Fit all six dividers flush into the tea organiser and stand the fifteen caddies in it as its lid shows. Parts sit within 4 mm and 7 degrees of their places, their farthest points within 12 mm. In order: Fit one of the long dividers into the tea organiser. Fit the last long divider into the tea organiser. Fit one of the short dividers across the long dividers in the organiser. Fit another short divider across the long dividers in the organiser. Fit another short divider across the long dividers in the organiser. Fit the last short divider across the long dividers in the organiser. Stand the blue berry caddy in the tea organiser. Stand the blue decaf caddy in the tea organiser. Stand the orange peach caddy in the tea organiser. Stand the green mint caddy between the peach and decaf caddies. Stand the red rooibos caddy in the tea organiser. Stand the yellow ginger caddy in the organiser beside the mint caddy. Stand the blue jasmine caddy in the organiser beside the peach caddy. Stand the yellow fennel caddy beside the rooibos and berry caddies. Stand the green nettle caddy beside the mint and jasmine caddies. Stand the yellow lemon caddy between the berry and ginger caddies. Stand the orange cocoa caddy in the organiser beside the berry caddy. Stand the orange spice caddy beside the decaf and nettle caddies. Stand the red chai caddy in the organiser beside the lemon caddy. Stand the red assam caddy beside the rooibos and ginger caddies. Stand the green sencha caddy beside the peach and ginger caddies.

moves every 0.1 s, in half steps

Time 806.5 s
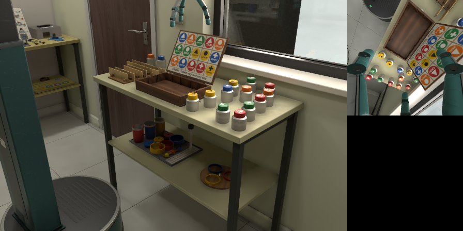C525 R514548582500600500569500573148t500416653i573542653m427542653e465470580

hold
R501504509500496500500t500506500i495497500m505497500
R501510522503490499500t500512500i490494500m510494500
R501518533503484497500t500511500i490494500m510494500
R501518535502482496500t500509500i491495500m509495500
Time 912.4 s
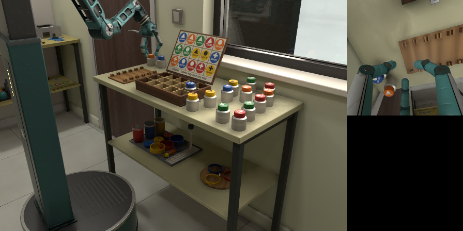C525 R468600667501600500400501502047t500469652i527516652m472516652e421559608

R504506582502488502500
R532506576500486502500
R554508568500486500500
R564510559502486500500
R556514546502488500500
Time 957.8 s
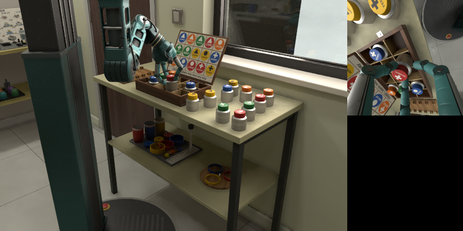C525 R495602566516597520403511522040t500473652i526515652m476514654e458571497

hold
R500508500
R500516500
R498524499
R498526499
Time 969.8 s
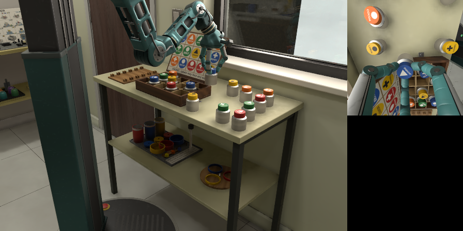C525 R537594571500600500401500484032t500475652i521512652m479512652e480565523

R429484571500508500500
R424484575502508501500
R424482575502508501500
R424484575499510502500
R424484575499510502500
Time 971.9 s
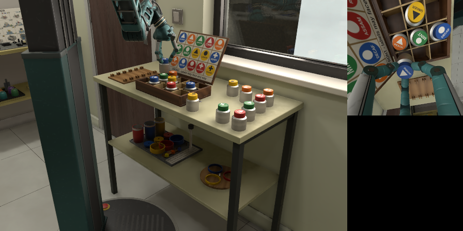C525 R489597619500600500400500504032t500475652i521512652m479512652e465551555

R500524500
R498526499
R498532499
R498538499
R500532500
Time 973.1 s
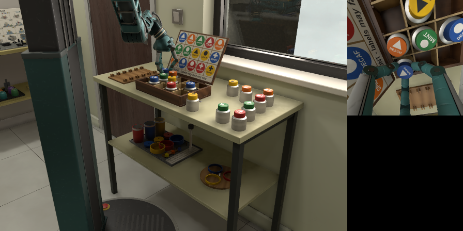C525 R489608619500600501400500504032t500475652i521512652m479512652e464552553

R500502500t500501500i499500500m501500500
Rt500499500i501500500m499500500
Rt500498500i501501500m499501500
Rt500498500i502501500m498501500
R501496498t500497500m498501500
R502474497t500496500i504502500m496502500
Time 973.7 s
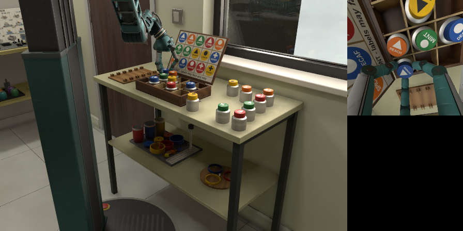C525 R489608618500600500400500504039t500472652i524514653m476514652e464552553

R503450490t500496500i504502500
R509442473500498500500m497502500
R517450452500496500500
R524472433498496499500
R530494420497496501500
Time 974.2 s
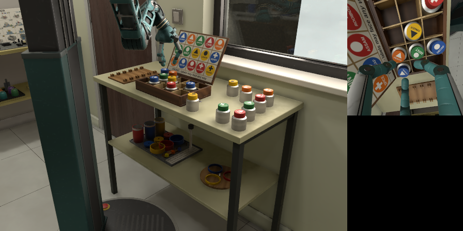C525 R493597607501600501400501501047t500468652i527516653m473516652e465557546

R533506410499494502500
R535508404500494500500
R537510401498494499500
R536510402498494499500
R536510402500494500500
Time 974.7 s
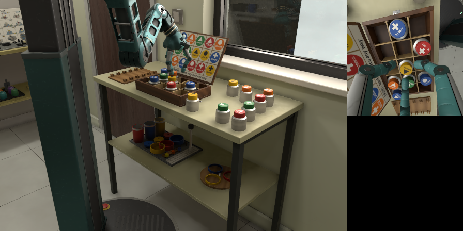C525 R503599582500600501400500496047t500468652i527516653m473516652e466567525

R536510402500494500500
R536510402497494501500
R536508402497494501500
R536508402500494500500
R535510404500494500500
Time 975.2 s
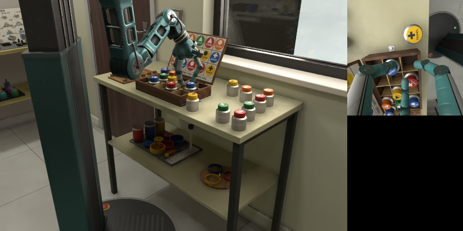C525 R512601556499600501401500490047t500468652i527516653m473516652e462571505

R531510411498494499500
R528510423498494499500
R521514442
R514516462
R507510481
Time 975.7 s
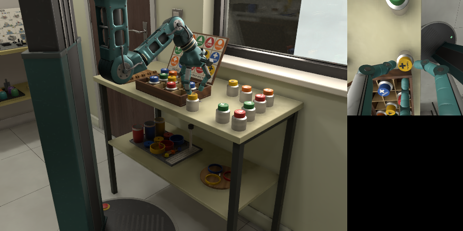C525 R518605540499600500401500487047t500468652i527516653m473516652e455571496

hold
hold
R500500500500498500500
hold
hold
R500522500t500503500i497498500m502499500
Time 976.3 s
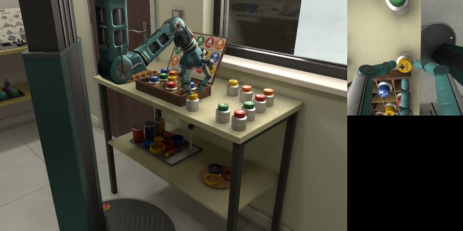C525 R518605539500600500401500486047t500468652i527516653m473516652e455571496

R502540501t500505500i495497500m504498500
R500534500
R502514501t500505500i495497500m504498500
Rt500505500i495497500m504498500
Rt500505500i498499500m504498500
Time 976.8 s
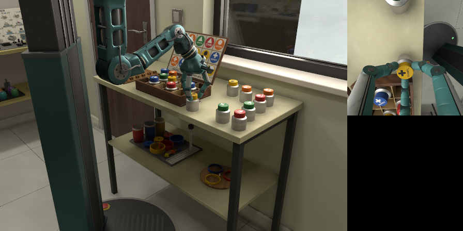C525 R518611539500600500401500486035t500475653i522513653m477513653e453571495

Rt500501500i497499499m501499500
R500496500t500505498i492496496m507496497
R498470503500498500500t500509496i487492494m512493495
R495442509501494498500t500511495i485491493m514492493
R486432522500486500500
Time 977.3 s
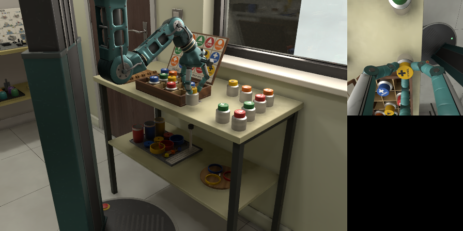C525 R518603541500600500402501483032t500476652i520512652m478512652e455571496

R478440536500476500500
R471454548500468500500
R467470555500464500500
R468480553500464500500
R471488548499466502500
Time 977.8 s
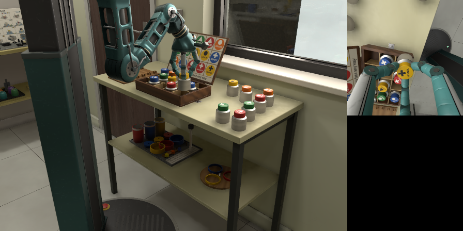C525 R510594554501600500411501454032t500476652i520512652m478512652e459571501

R478504536499476502500
R485520524502484501500
R494518510502492501500
hold
hold
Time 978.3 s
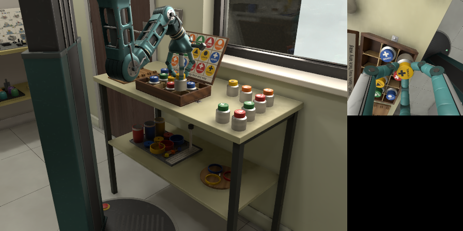C525 R507596558500600500416500445032t500476652i520512652m478512652e460571501

hold
hold
R500510500
R500520500502500501500
R501524498
R501526498
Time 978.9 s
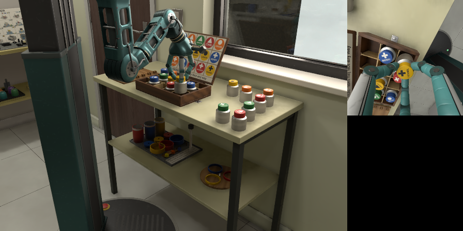C525 R507600558499600501416500445032t500476652i520512652m478512652e459571500

R500532500
R500538500
R500534500
R500524500
R500512500
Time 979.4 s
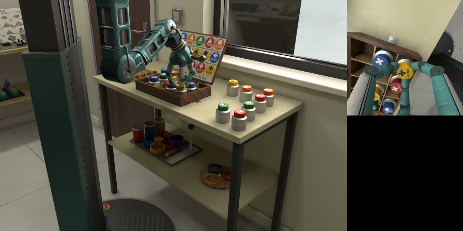C525 R507608558499600501416500445032t500476652i520512652m478512652e457571497

hold
R500500500
hold
R500500500t500508497i490494496m510494496
Rt500503499i496498499m503498499
R500502500t500499500i501500500m499500500
Rt500499500
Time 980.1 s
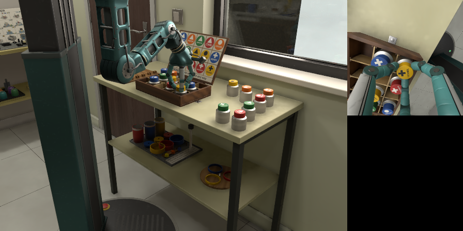C525 R507609558499600501416500445033t500476652i521512653m478513652e456571497

Rt500498500i502501500m499501500
Rt500498500i502501500m498501500
R501496498t500494500i506503500m495503500
R509478489500504500500t500493500m494503500
R519460476500510500500t500496500m496502500
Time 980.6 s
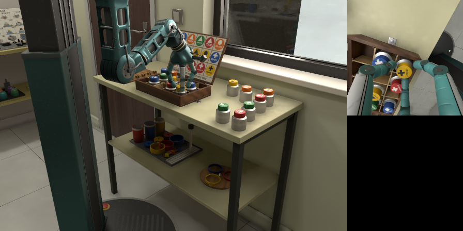C525 R508606556499600501415500447047t500468652i527515653m472516653e457571497

R534466460500518500500m499500500
R546480444500526500500
R557494429498532499500
R561500422498534499500
R564502417498536499500
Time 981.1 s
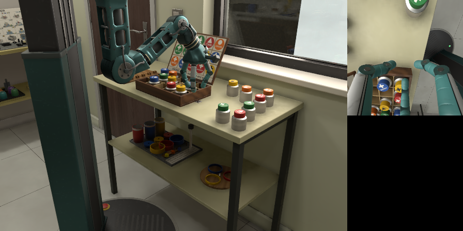C525 R522602539500600501404500471048t500468652i528516653m472516653e457571498

R566500418498536499500
R568502419498536499500
R567502421498536499500
R562502425498532499500
R554504434498528499500
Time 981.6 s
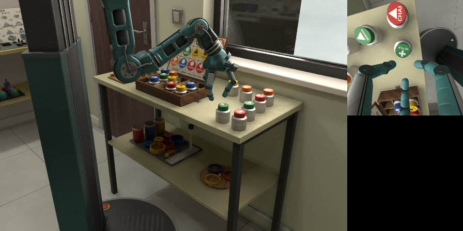C525 R538603521500600501400500500048t500468652i528516653m472516653e463571501

R540510449498522499500
R527512467498516499500
R515508483498508499500
hold
hold
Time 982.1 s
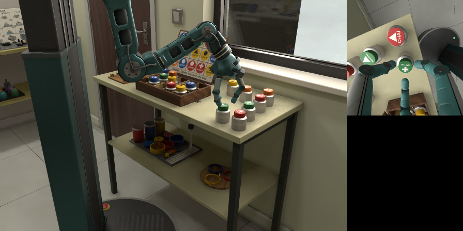C525 R544605513500600500401500512048t500468652i528516653m472516653e467571501

hold
hold
R498522499t500503500i497498500m503499500
R498540499t500505500i495497500m504497500
R500532500t500505500i495497500m504497500
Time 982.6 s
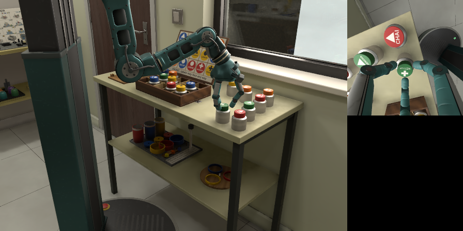C525 R544609512500600500401500512043t500471652i526515653m474515653e465571501

R500514500t500505500i495497500m504497500
Rt500505500i495497500m504497500
Rt500505500i495497500m504497500
Rt500501500i497498499m502499500
R499496502t500505498i492496496m507496497
R499472502t500509495i487493493m512493494
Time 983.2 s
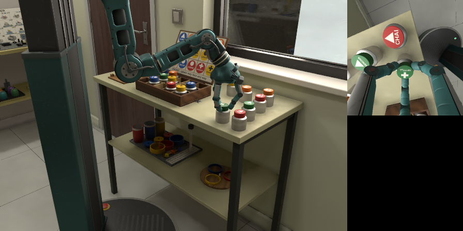C525 R544611512500600500401500512034t500475653i521512654m478513653e464571501

R498442503t500512495i485491493m514492493
R489428519500496500500i486492493
R478430536500492500500
R465450554500490500500
R454472568500488500500
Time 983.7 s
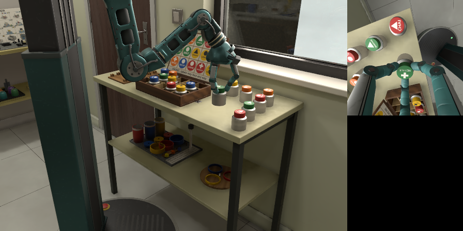C525 R539595519501600500400501507032t500476652i520512652m479512652e467571502

R444486581499484502500
R439488589499482502500
R438488594502480501500
R438490594502480501500
R438490594502482501500
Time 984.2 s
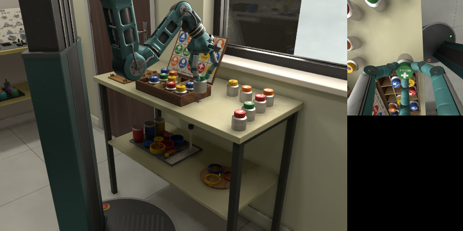C525 R524592543501600500400501491032t500476652i520512652m479512652e465571505

R437488593502484501500
R437488593502486501500
R438488594501490503500
R438490594
R438490594
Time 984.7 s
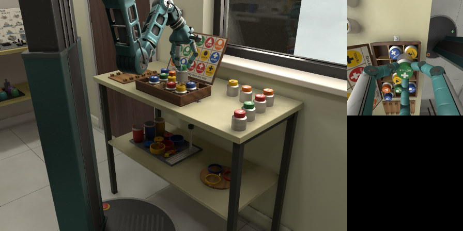C525 R508589565500600500402500480032t500476652i520512652m479512652e466569516

R437488593500502500500
R437488593500504500500
R437488593502504501500
R438488591502504501500
R443490587502504501500
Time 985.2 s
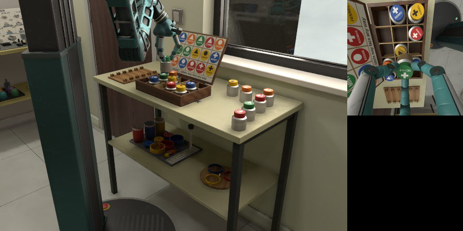C525 R490586592500600500401500483032t500476652i520512652m479512652e464563534

R446498582502504501500
R454518568502504501500
R463540553
R480550530
R493544512
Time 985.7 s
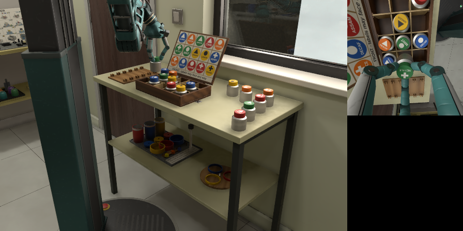C525 R479593609500600500401500486032t500476652i520512652m479512652e460558544

R499526502
hold
hold
hold
hold
R501510498
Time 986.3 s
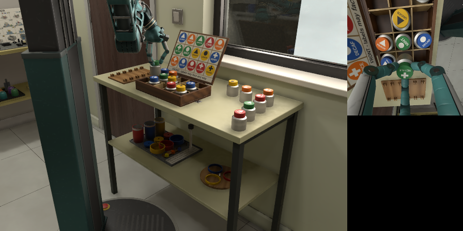C525 R479596609500600500401500486032t500476652i520512652m479512652e460559543

R501522498
R501526498
R500526500
R500530500
R500538500
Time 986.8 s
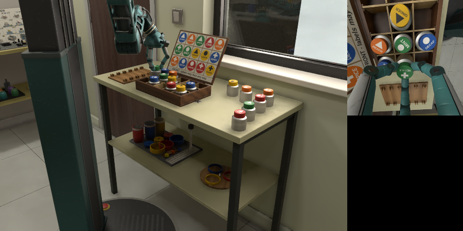C525 R479603609500600500401500486032t500476652i520512652m479512652e460560542

R500534500i487491494m513491494
R498524499i487491494m513491494
R498512499i487491494m513491494
Ri487491494m513491494
Ri487491494m513491494
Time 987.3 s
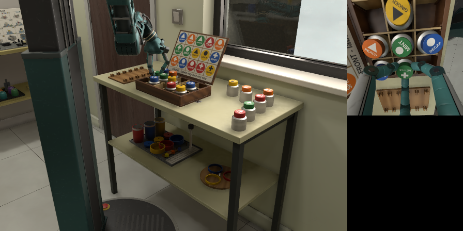C525 R479609609500600500401500486032t500476652i521512653m479512652e460560541

Ri487491494m513491494
R500500500t500508497i490493496m510493496
Rt500503499i497498499m503498499
R500502500t500499500i501500500m499500500
Rt500499500
Rt500498500i501501500m499501500
Rt500498500i502501500m498501500
R503496499t500494500i506504500m495503500
R507474497502502501500t500495500
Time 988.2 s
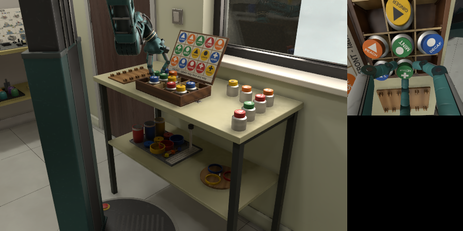C525 R479608609500600500401500486043t500470653i525515653m474515653e460560541

R513454494504506505500t500497500
R529460487508512514500i501501500
R546478481513516522500
R557492476518518525500
R560494471518518525500
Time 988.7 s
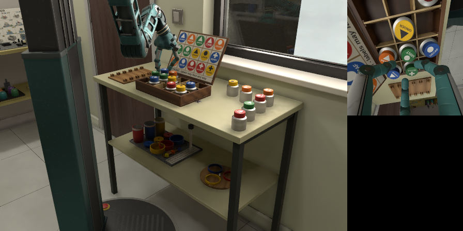C525 R489601605485598513401485498048t500468653i528516653m472516653e466562537

R567494463519518523500
R574492456519518523500
R580490446518518520500
R583490440515516518500
R583492440511514513500
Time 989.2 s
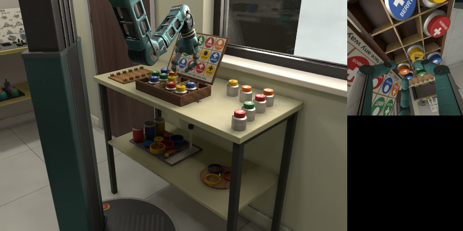C525 R509599592470590531407465509048t500468653i528516653m472516653e475565526

R584494443508512510500
R581494448506510506500
R578496452504508505500
R574498456501506503500
R569500460499506502500
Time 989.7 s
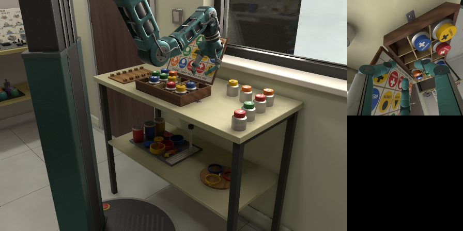C525 R530597579468587537410460515048t500468653i528516653m472516653e484564521

R567500463498506499500
R568500464498506499500
R569500467495504497500
R570502470493504496500
R570504477491504492500
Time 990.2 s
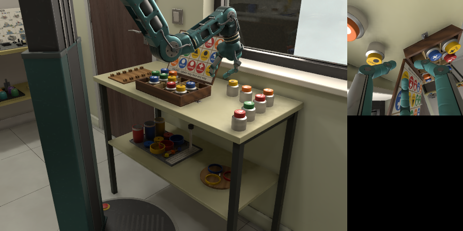C525 R548598570471589535410462520048t500468653i528516653m472516653e494560521

R569506486487504487500
R557506499483500482500
R542506512482498480500
R526508523483498478500
R516510528483496478500
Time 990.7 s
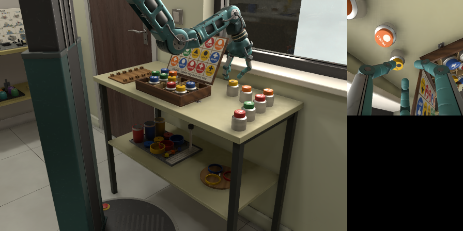C525 R561600572486597521405480524048t500468653i528516653m472516653e499556526

R512512531483494478500
R512512531485494479500
R510516525487496483500
R507518519489496487500
hold
